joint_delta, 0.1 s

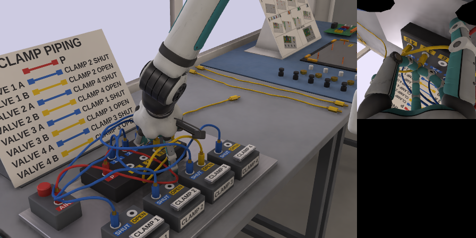R joints -39 49 103 -66 42 46, 585 227 89, 48 -40 -78, 65 76 1, 2, tips 0 -8 132, 96 -31 141, 4 9 132, -7 6 133, -101 -33 139. Torso joints 802. Base. Camera -2 843 558, 57 -69 -45, -77 -64 -1

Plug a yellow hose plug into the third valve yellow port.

R500511496495496507498t500509492i496501502m495491493r507493493l502500501 B500500500
